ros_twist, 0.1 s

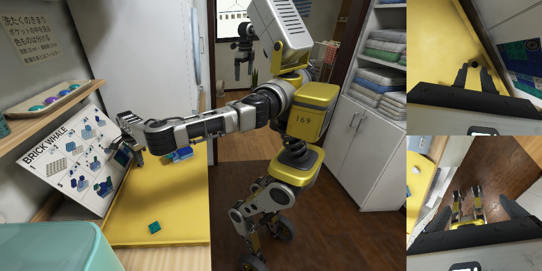R 311 -142 290, 0 0 -100, 0 -100 0, 110. L 466 455 35, 0 0 -100, 100 -5 0, 29. Base. Camera -214 734 571, 59 -61 -53, -74 -67 -6

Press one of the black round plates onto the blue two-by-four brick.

right_twist: {linear: {x: 0.000, y: 0.000, z: 0.000}, angular: {x: 0.00, y: 0.00, z: 0.00}}
right_gripper: {position: 0.110}
left_twist: {linear: {x: -0.001, y: 0.002, z: -0.018}, angular: {x: 0.00, y: 0.00, z: 0.00}}
left_gripper: {position: 0.029}
cmd_vel: {linear: {x: 0.000, y: 0.000}, angular: {z: 0.00}}
